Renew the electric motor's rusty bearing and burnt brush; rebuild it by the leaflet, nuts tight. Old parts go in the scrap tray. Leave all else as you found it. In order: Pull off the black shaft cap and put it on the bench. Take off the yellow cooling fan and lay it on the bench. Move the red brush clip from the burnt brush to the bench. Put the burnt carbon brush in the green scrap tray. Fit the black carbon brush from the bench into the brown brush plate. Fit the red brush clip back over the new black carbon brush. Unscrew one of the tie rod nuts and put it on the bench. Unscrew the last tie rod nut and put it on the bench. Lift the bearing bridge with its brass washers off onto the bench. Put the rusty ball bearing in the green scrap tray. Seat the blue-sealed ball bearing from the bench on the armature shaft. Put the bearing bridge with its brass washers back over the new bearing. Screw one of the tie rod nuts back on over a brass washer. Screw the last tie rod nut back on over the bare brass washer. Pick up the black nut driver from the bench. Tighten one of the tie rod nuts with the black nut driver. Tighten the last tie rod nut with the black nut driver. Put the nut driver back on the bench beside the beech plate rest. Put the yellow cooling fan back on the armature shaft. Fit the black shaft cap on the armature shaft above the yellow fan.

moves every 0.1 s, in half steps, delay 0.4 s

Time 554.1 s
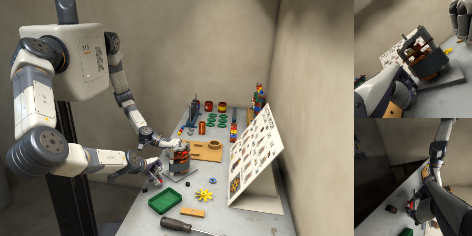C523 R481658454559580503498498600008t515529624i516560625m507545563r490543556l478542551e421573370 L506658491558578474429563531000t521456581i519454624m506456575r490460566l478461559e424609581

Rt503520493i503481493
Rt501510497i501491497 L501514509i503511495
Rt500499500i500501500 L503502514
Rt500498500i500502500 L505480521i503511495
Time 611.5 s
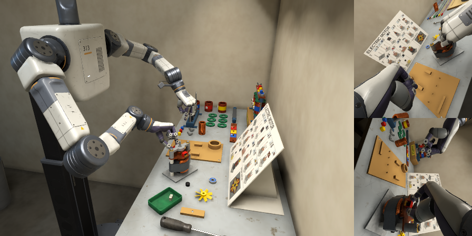C523 R496632480550579466572482567008t516531624i516562625m507545563r490543555l478542551e435593399 L510621531498600501428498570000t521456581i518453624m506456575r490460566l478461559e458554619

R506502507486500514500
R504502506486500514500
R503502503
R499502502
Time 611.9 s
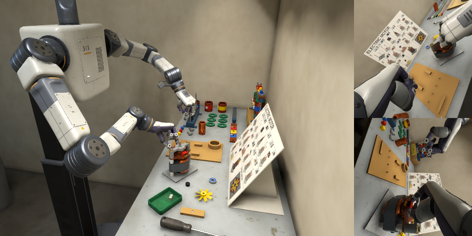C523 R497633480549580464573486567008t515531624i516561625m507545562r490543555l478542551e438592400 L510621530498600501428498570000t521456581i518453624m506456575r490460566l478461559e458554619

hold
R500502500
hold
hold
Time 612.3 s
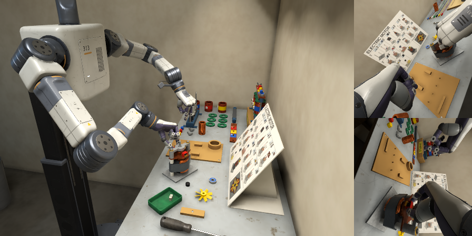C523 R497633480543580458574496568008t515531624i516561625m507545562r490543555l478542551e440592403 L510621531498600501428498570000t521456581i518453624m506456575r490460566l478461559e458554619

Rt502513496i502488496
Rt500501500i500499500
Rt500498500i500502500
Rt500496500i500504500
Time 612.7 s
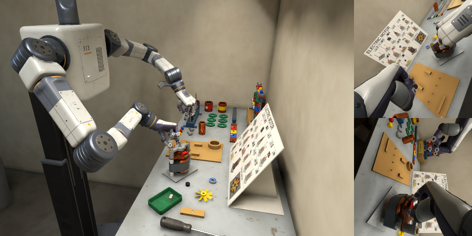C523 R497633480543580459573496568008t515531624i516562625m507545562r490543555l478542551e440592403 L510621531498600501428498570000t521456581i518453624m506456575r490460566l478461559e458554619

Rt500495500i500506500m500500502r500499502l500499501
Rt500495500m500499506r500496504l501497503
Rt500497500r500499505l501497505
Rt500499500m499500506r500499503l501498506
R500496500m499500506r500500506
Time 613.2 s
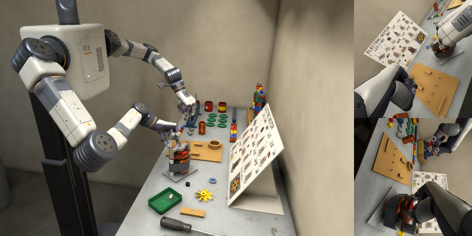C523 R497633481543580459573496568013t515527624i516565625m507545563r490543555l478542551e440592403 L510621531498600501428498570000t521456581i518453624m506456575r490460566l478461559e458554619

R500488500
R500482500501500503500m500499503r500499504l500500502
R500480500506500507500
R503486499511498511500m500500501r500500501
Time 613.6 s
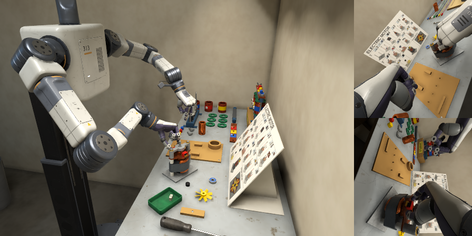C523 R497633480543580459573496568018t515524624i515569626m506544570r490541561l479539556e440592403 L510621531498600501428498570000t521456581i518453624m506456575r490460566l478461559e458554619

R503492499518498515500l500500501
R503496497519498518500
R503498499517500517500
R501498498511500511500
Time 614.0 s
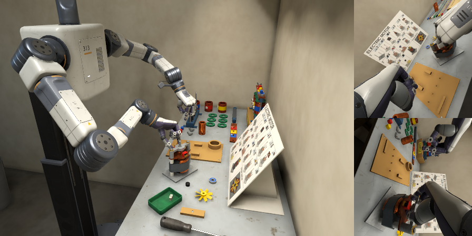C523 R497630481540583461573496568018t515524624i516569626m506543573r490540565l479539559e441590401 L511621531498600501428498570000t521456581i518453624m506456575r490460566l478461559e458554619

hold
hold
hold
Rt500505500i499494500
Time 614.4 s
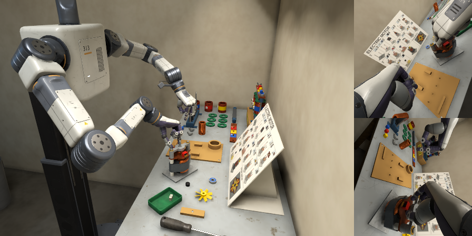C523 R497630481531591471573496568018t515524624i516569626m506544574r490540566l478539560e440589398 L511621531498600501428498570000t521456581i518453624m506456575r490460566l478461559e458554619

hold
Ri500494500
Rt500504500i501493500
Rt500504500i501494500
Ri501493500
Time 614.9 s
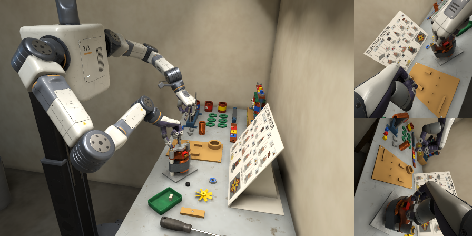C523 R497629481530591472573496568015t515526624i515567626m506544574r490540566l478539560e440589398 L510621531498600501428498570000t521456581i518453624m506456575r490460566l478461559e458554619

Rt500504500i501493500
Rt500504500i501494500
Rt500504500i501494499
Rt500504500i500496499
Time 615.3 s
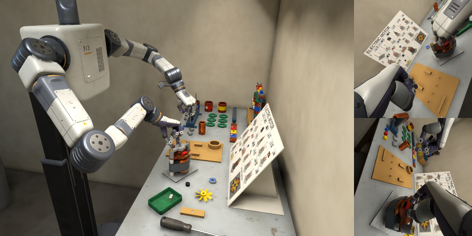C523 R497629481530591472573496568006t515531624i516559626m506544574r490540566l478539560e440589398 L510621531498600501428498570000t521456581i518453624m506456575r490460566l478461559e458554619

Rt500504500
Rt500504500
Rt500505500
Rt500505500
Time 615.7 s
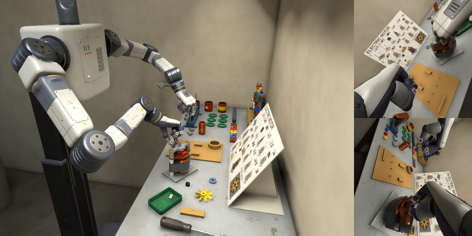C523 R497629481530591472573496568000t515535624i517552626m506544574r490540566l478539560e440589398 L511621531498600501428498570000t521456581i518453624m506456575r490460566l478461559e458554619

Rt500503499i501496499
R500502500t500505498i501494498m500500498r500500498l501501498
R500506500m500500497r500500497
R500512500m500500497l501500497
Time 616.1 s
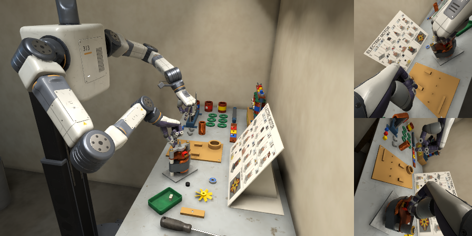C523 R497629481530591472573496568000t515539625i517552626m506544574r490540566l478539560e440589398 L511621531498600501428498570000t521456581i518453624m506456575r490460566l478461559e458554619

R500514500m500500497r500500497l500500498
R500520500t502509497i502491497m500500497l500500498
R501524498t502514495i502486495m500500497r500500497l500500498
R501528498m500500497r500500497l500501498
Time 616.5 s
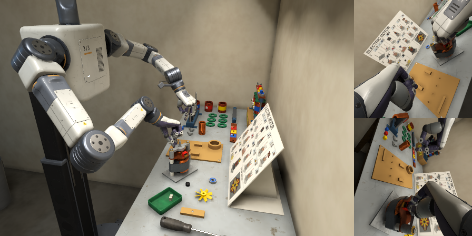C523 R497630481530591472573496568000t514540624i517551625m506544572r490540564l479540558e440589398 L510621531498600501428498570000t521456581i518453624m506456575r490460566l478461559e458554619

R501528498m500500497l501501498
R499530497t504511496i502490496m500500497r499501498l500501498
R500532496
Rt504512496i502489496m500501498l500501498
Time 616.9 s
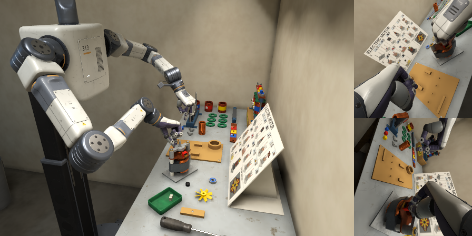C523 R497631481532591473573495568000t512540624i517549625m506544568r491540561l479539555e439590398 L510621531498600501428498570000t521456581i518453624m506456575r490460566l478461559e458554619

R500534496t504514495i502488495r500501498
hold
Rt504513496i502490496m500500499r500501499
Rt504514496i502488495r500501499
hold
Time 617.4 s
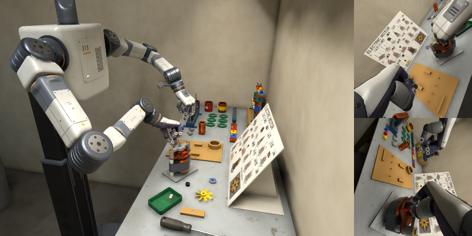C523 R497631481532591473573494568000t512540624i517549625m506545564r490541557l479541552e439590398 L510621531499600501428498570000t521456581i518453624m506456575r490460566l478461559e458554619

Rr500501499
hold
Lt500499502i499496501
Lt499501517i498482504
Lt496519538i497466504
Lt495542540i498450499l501500500
Lt496552524
Lt498539506
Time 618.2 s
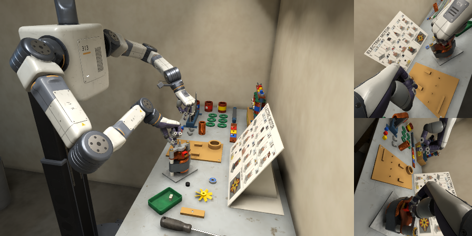C523 R497631481532591473573494568000t512541624i517549625m506545563r490543556l479541551e439590398 L510621531499600501428498570000t521456582i517451625m506456575r490460566l478461559e458554619

Lt499518499i500487497
Rt504513495i503489495 Lt499506499i500490497
Rt503512495i503490495 Lt499503500
Rt504512495i502489495
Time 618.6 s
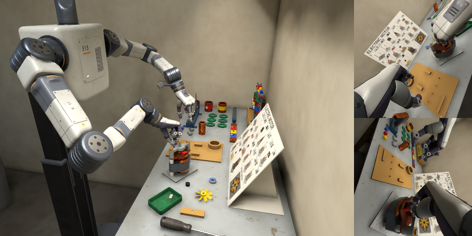C523 R497631481532591473573494568000t512541624i517549625m506545563r490543556l479541551e439590398 L510621531499600501428498570054t516500625i515406627m506456575r490460566l478461559e458554619

Lt500501500
R493536497i499490496
R493528497t502514495 L504494500t500489501i500512501
R492514499 L504482500t500488501
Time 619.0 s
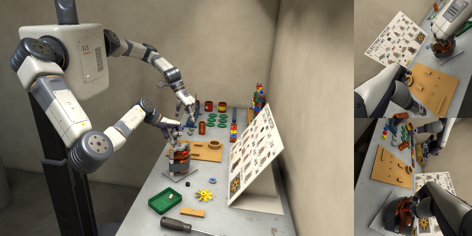C523 R498630481533591473573494568000t515539624i520548624m506545563r490543556l479541551e439590398 L510621531499600501428498570070t515512623i515397625m506456575r490460566l478462559e458554619

R493490502t504514496i502489496 L505464498500504500500t500486501i500512499
R492462503l500500499 L504444495500508500500i500509490
R494426500501502503500i501488495 L502424488500514500500i501512483
R495404485502506505500t503509497i499491496e528466487 L499410474500522500500t500500497i501510484
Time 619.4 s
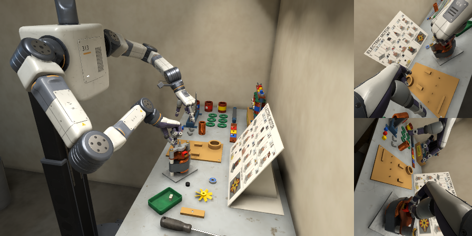C523 R497631481532591473573494568000t512540624i517548625m506545563r490543556l479541551e439590398 L510620531499600501428498570063t515508624i515404626m506456575r490460566l478462559e458553620

R493402457505510508500t503508497i499493497m500500501r500500501l500500501e517458466 L501410451501536498500t501495493i502509491
R489414421510516512500t504513495i502488495e491456439 L504420422501550498500t501490486i501510498
R484440389515522516500 L506442404501560498500t501489484i502512500
R479466370519528518500t504506499i501496499m500501498r499501498l500501499 L504468399501566498500t500490488i501510500
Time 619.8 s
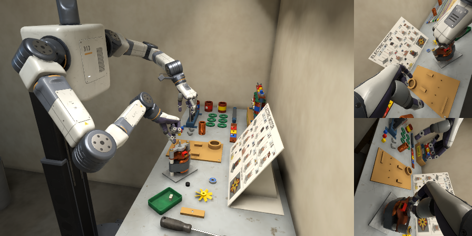C523 R496621481529592473574496567000t512541624i518549625m506545563r490543556l478541551e443586398 L511607529499600501433498574043t515496625i516420613m506456575r490460566l478462559e459549620

R476488365521530519500t503503499i501498499m501500500r499500500l501500500 L500492404501566498500t501491494i501505500
R474496366521532517500m500499502r500499502l501499502 L499504408501566498500t501490498i500503500
R475502373520530516500t502502499i500499499m500499504r500498504 L500522410499566497500t501489500i500501500
R477508380520526514500i500501500m500499505r500499505l501499504 L502546411497566497500t501492500
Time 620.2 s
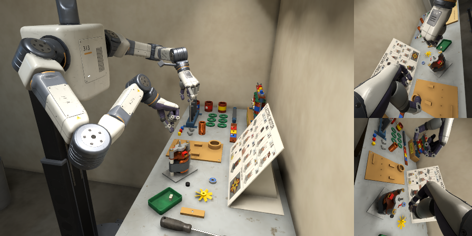C523 R493605465518596478582498557000t512541624i517549625m506545564r490543557l478541552e436579382 L512593514501600502464499593025t516485610i517433608m506456575r490460566l478462559e474554608

R480520394517522511500m500500505r500499504l500499504e402444443 L502572422497558497500t500500499i501504498m500500499
R482534412512516507500 L500592438499546497500t501491495i503514493m500500497r500500498l501499498
R485544439507510503500m500500502r500499502 L500596461499534497500t500498500i499500500m500501500r501500500l501499500
R490548464506506502500 L499592480499526497500t500499500i499498501m500500501e498532465
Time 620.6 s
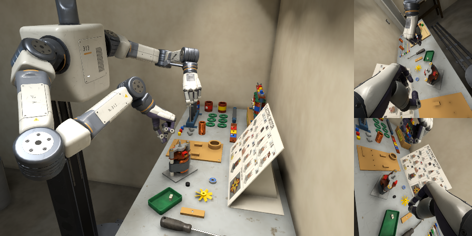C523 R487605438503599490592501539000t512538624i518548625m506544566r490542559l479541553e413570365 L512595494503600501510499599011t517473607i518437608m506456574r490460566l478461559e486562589

R496544483l501500500 L498580493498518499500t500502502i498492503r500500501l500500501
R500536494500502500500 L499566497498512499500t500501501i499496501
R500524500 L501550498
L500536500501504498500
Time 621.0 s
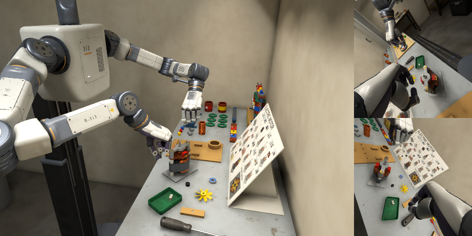C523 R483612422498600499596502529000t512538624i518548625m506544570r490541563l478540557e400563359 L512612483504600499540500592002t518467605i519443606m506457573r490460565l479461559e489570577

R498502499t502503499 L500522500
R498500499
Ri500502500
Rt502504498
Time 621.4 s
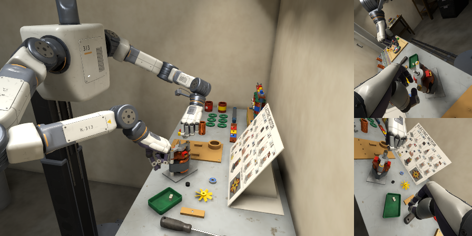C523 R483618421498600499596502528000t512538624i518548625m506544570r490540563l479540557e398564360 L512625482504600498547500588007t518469606i518437607m506456574r490460566l479461559e487574575

Ri501502500r500500499
Ri501501500m500500499r500501499l500500499 L500500500
Rr500501498 L500502500
Rt502504499m500500498l500500499 L500508500
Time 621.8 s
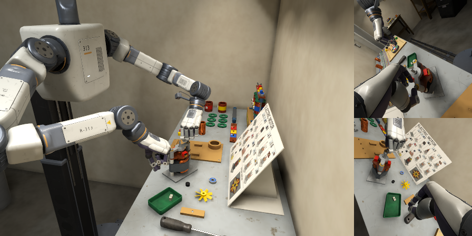C523 R483618421498600499596502528000t513538623i518548625m506544570r490540563l479540557e398564360 L512627482505600498548499588007t518469606i518437607m506456574r490460566l479461559e487574575

L500514500
Rr500500499 L500514500
Ri500502500 L500512500
hold
Rt501504499l501500499
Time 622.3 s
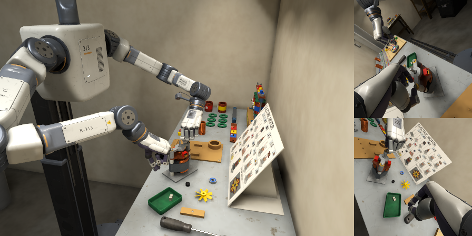C523 R483618421498600499596502528000t513538623i519548625m507544569r490541561l478540556e398564360 L512628482505600498548499588007t518469606i518437607m506456574r490460566l479461559e487575574

Lt500498500i500502500
Lt500495500i501504501
Ri500502500 Li501505500
Li501505500
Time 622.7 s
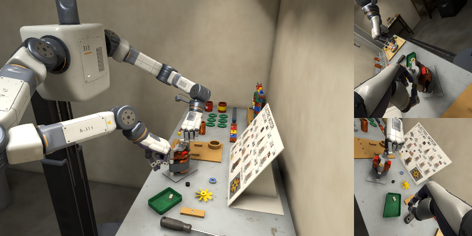C523 R483618421498600499596502528000t513538623i519548625m507544568r490541561l479540555e398564360 L512630482505600498547499588007t518469606i518437607m506456574r490460566l479461559e487576574

Lt500501500i500505500
Lt500504500i500505500
Lt500501499i500502499
Lt501497498i501503497m500500498r500500498l500500499
Ri500503500 Li501503497m500500497r500500497l500500497
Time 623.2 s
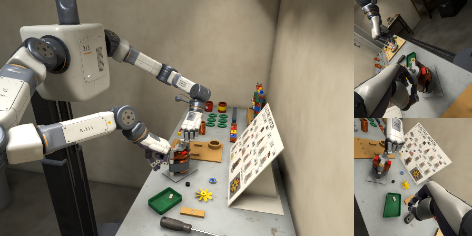C523 R483618421498600499596502528000t513538623i519548625m507544568r490541561l479540555e398564360 L512630482505600498548499588000t518465607i519442608m506456574r490460566l479461559e487576574

Lt501495498i501505497m500500497r500500497l501500497
L501500503500498500500t500495498i501506497m500500497r500500497
L501502503500470500500t500494498i501507497m500500497r500500497l501499498
Rt501503499i500502500 L503502503500432500500t500494497i501508496m500500497l500500498
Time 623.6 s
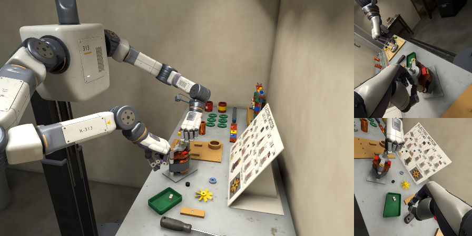C523 R483618421498600499596502528000t513538623i519548625m507544568r490541561l479540555e398564360 L512630482505600498548499588000t518465606i519444608m506456573r490460565l478461559e487576574

L501502503501406498500t500493497m500500497r500500497l500500498e452538542
L502502505501396498500t501492496i502509495m500500497l500500498e439562526
L502502505501394498500m500500497r500499498
L502502505503392499500
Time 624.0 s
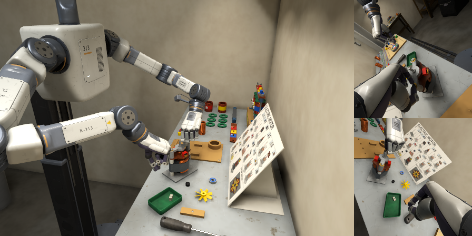C523 R483618421498600499596502528000t513538623i519548625m507544568r490541561l479540555e398564360 L512630482505600499535499593000t518465606i519443608m506456569r490460561l479460555e485576578

Ri500503500 L500502504503390499500t501492496i501510495m500499498r500499498l500499498
Ri500503500 L500502504501390498500
L500502504501388498500
L500502504503388499500m500500498r499499499l500499499
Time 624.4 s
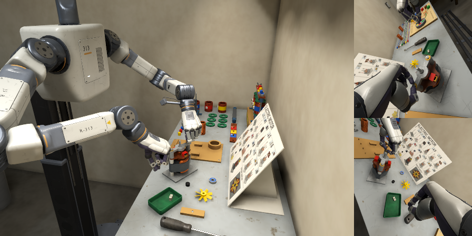C523 R483618421498600499596502528000t513538623i519548625m507544568r490541561l479540555e398564360 L512630483505600504466498594000t518465606i520443608m506456566r490459559l479460553e474587580

L499502504503388499500
L497502501503390499500
L497502501503412499500e490518413
L498502499503454499500
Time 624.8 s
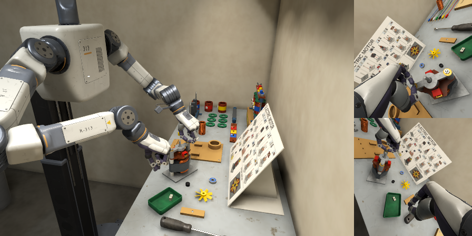C523 R483618421498600499596502528000t513538623i519548625m507544568r490541561l479540555e398564360 L512629483501600507410498543000t518465606i519444608m506455564r490459557l478459551e466600567

hold
L500502500
hold
L500502500500506500500t500493497i501506496r500499499
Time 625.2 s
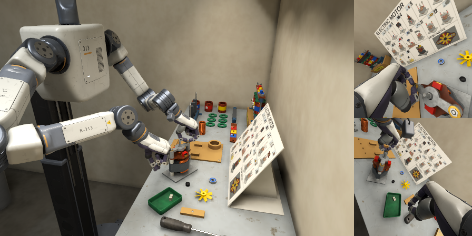C523 R483618421498600499596502528000t513538623i519548625m507544568r490541561l479540555e398564360 L511629484497600508402499479000t518465606i519445608m506455562r490458556l478458551e463604551

L501502498499542502500t500498499i500502499r500499500
Ri500502500 L501504498499582502500t500501500i500499500r500501500e517476584
L501504498497604501500t501504501i500497500r500501500
L500502500497610501500i500496500
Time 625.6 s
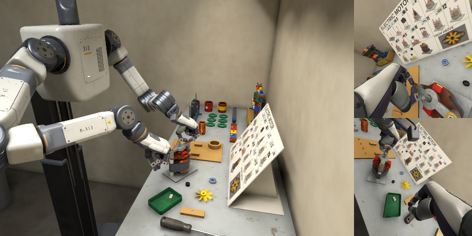C523 R483618421498600499596502528000t513538623i519548625m507544568r490541561l479540555e398564360 L511629484497600508403499477000t518465606i519445608m506455562r490458556l478458551e463604551

L501500498497612501500t500503500
L499500497497610503500t500499499
L500500496497610503500
Ri500503500 L501500498497610503500t499495500i500504500m500501512r500501510l501503509
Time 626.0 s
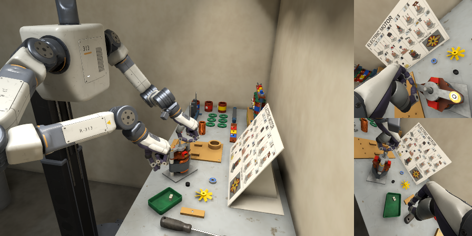C523 R483618421498600499596502528000t513538623i519548625m507544568r490541561l479540555e398564360 L512630483501600508405498532003t518467606i519443608m506455562r490458556l478458551e467598569

Ri500503500 L501500498495606502500
L501500498495602502500t499496501i499500500e549442499
L501500498497602503500t500501500i500501500
L501500498497602503500t500499498i501503498l500499500
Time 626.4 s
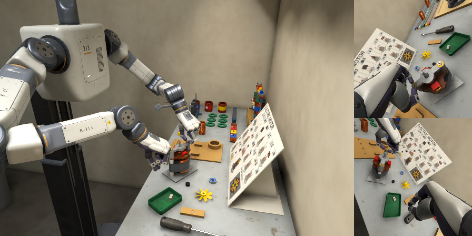C523 R483618421498600499596502528000t513538623i519548625m507544568r490541561l479540555e398564360 L512630483505600506454497589004t518467606i519441608m506456563r490458556l478459551e475586581

L499500497497546501500t500499498i501505498m500500498r500500498l500499498
L500500500500468500500t500497499i501505498m500500497r500500497l501500497
L499500502503414499500m500500497l501500497e461530536
L499500504501398498500m500500497r500500497e445554526
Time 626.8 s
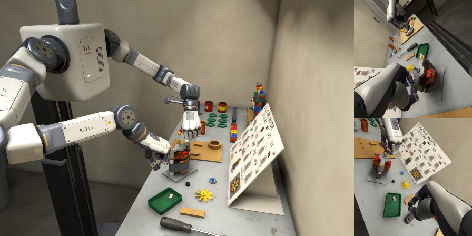C523 R483618421498600499596502528000t513538623i519548625m507544568r490541561l479540555e398564360 L512630483505600500524498597000t518464606i518441608m506457574r490459566l479461560e484577577

L499502504501394498500t501496498i501505498m500500497r500500497l500499498
L501502503501392498500t502495498i501507497m500500497
Ri500502500 L501502503503388499500m500500497r500499498l500499498
L499502504501388498500t501494497i501508496r500499498l500499498
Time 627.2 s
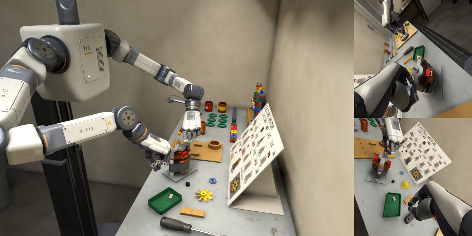C523 R483618421498600499596502528000t513538623i519548625m507544568r490541561l479540555e398564360 L512630482505600502502498600000t517464606i519443608m506456571r490459563l479461557e479582581

L499502504501390498500m500499498r500499498
L499502504503388499500t500492496i502509495m500499498r500499498l500499498
L499502502503388499500m500499498r500499498
L499502502503388497500
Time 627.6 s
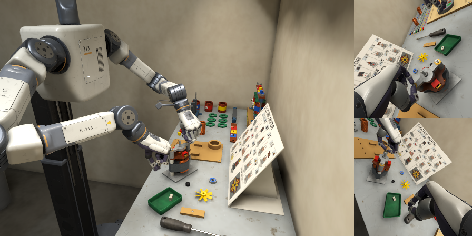C523 R483618421498600499596502528000t513538623i519548625m507544568r490541561l479540555e398564360 L512629483503600506433497574000t518464606i519443608m507456567r490459560l479460554e470593576

Ri500503500 Lt500496498i500505497e494512438
Ri500503500 L500502500502514501500t500499500i499500500m500500501r500501501l500500501
L502502501499580502500t500502500i499498500
L502502501497608501500t501503501i500496500r500500501e527458604
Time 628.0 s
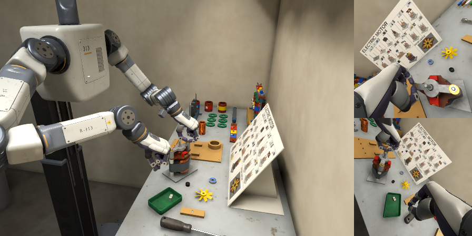C523 R483618421498600499596502528000t513538623i519548625m507544568r490541561l479540555e398564360 L511629484498600507400498507000t518464606i519443608m507455565r490458558l478459552e463604556

L502502501497610501500i500497500
L501500498497610501500t500502500
L500500496497610501500t500500499
L500500496497612503500
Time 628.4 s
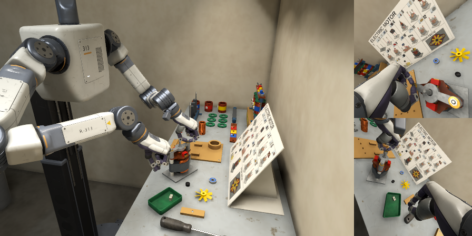C523 R483618421498600499596502528000t513538623i519548625m507544568r490541561l479540555e398564360 L511630483500600508403498522001t518465606i518442608m507455566r490459559l478459553e467599566

L501500498497608503500t499495500i500505500m500501509r500502507l501502507
L503498499495604502500t499496501i500503500e550438508
L501500498495602502500i500500499
Ri500502500 L501500498497602503500t500501499i501503498
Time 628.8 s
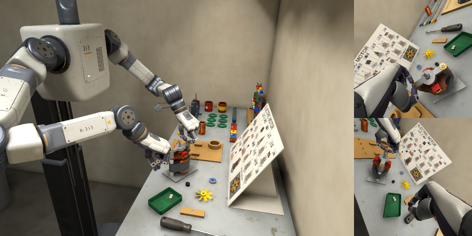C523 R483618421498600499596502528000t513538623i519548625m507544568r490541561l479540555e398564360 L511630483504600506445497584004t518467606i518440608m507455566r490458559l478458553e474587580

L499500497497580503500t500498497i501507496m500500498r500499499l500500498
L501498498497506501500t501494496i502511495m500500497r500500497
L502500501501434498500m500500497l501500497e470520529
L499500504503402499500t501492497m500500497r500500497l501500497e455536534
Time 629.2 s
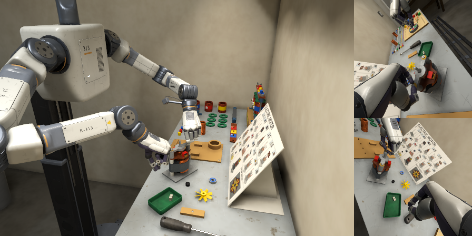C523 R483618421498600499596502528000t513538623i519548625m507544568r490541561l479540555e398564360 L512630483505600501515498599001t518464607i518440608m507456574r490460566l479461560e484577579

L499500504501398498500i501508496m500500497r500500497
Ri500503500 L499502502501398498500i502509495m500500497r500500497l500500498
Ri500503500 L499502502503394499500m500500497r500500497l500500498
L499502502503390499500
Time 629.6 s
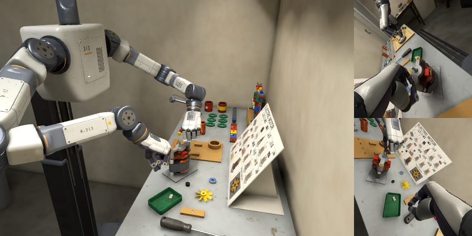C523 R483618421498600499596502528000t513538623i519548625m507544568r490541561l479540555e398564360 L512630482506600501509498600000t518464605i519443607m507456571r490460563l479461557e480580581

L499502502503390499500m500500497r500499497l500499498
L499502502503390499500
L497502501503388497500m500500497l500499498
L497502501503388497500
